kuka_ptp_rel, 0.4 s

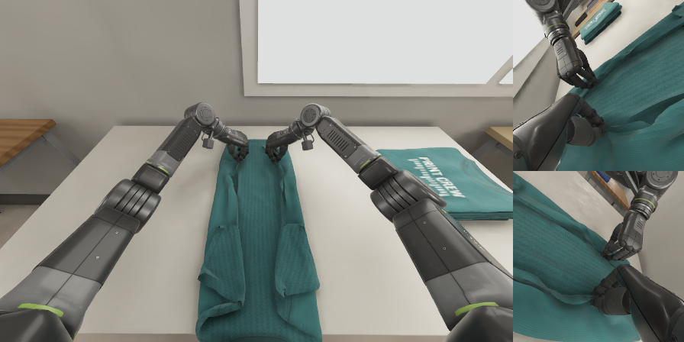R joints 73 19 -57 58 86 -72 -53, 622 -74 824, 6 0 -100, 18 98 1, 0, tips 16 41 125, 22 52 126, 4 51 126, -11 43 120, -28 49 109. L joints 68 12 -40 55 71 -80 -56, 626 65 823, 4 0 -100, -18 98 -1, 0, tips 14 -41 124, 22 -48 125, 6 -49 126, -12 -47 122, -27 -49 109. Torso joints 225. Base. Head 0 42. Camera 131 0 1309, 66 0 -75, 0 -100 0

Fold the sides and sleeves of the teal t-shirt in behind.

R: PTP_REL {A1 0.88, A2 -0.35, A3 0.27, A4 -0.46, A5 -0.38, A6 0.17, A7 -0.43}
L: PTP_REL {A1 1.01, A2 -0.27, A3 0.18, A4 -0.54, A5 -0.30, A6 0.28, A7 -0.48}
